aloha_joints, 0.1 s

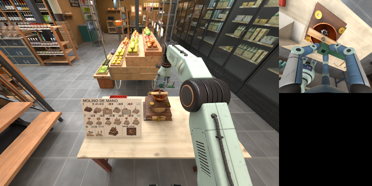R joints -4 39 41 0 90 93, 616 39 306, 0 0 -100, 0 -100 0, 27, tips 0 -26 147, 17 10 146, -17 10 147. Torso joints 222. Base. Head 0 41. Camera 59 210 717, 75 0 -66, 0 -100 0
[-0.064, 0.687, 0.715, -0.008, 1.570, 1.630, 0.19, 0.000, -0.026, 0.147, 0.017, 0.010, 0.146, -0.017, 0.010, 0.147, 0.222, 0.000, 0.000, 0.000, -0.001, 0.722]

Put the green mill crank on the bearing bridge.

[-0.078, 0.702, 0.696, -0.036, 1.585, 1.644, 0.09, 0.000, -0.017, 0.143, 0.006, 0.002, 0.141, -0.005, 0.003, 0.141, 0.222, 0.000, 0.000, 0.000, -0.002, 0.722]
